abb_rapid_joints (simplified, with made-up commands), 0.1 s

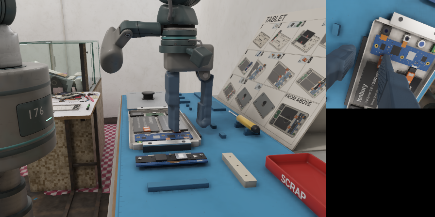R joints 16 44 96 0 39 -129, 594 -160 42, 0 -1 -100, -92 -39 0, 40. Torso joints 246. Base. Camera 675 -641 203, -21 94 -26, 98 22 0
MoveAbsJ [15.8,44.5,95.7,-0.5,39.4,-128.7], v10, fine, tool0;
g_MoveTo 40.1;
Set_torso [245.9];
Set_base [0.0,0.0,0.0];

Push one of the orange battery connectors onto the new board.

MoveAbsJ [15.9,45.0,95.3,-0.2,39.8,-129.0], v30, fine, tool0;
Set_base [-0.1,0.0,0.0];
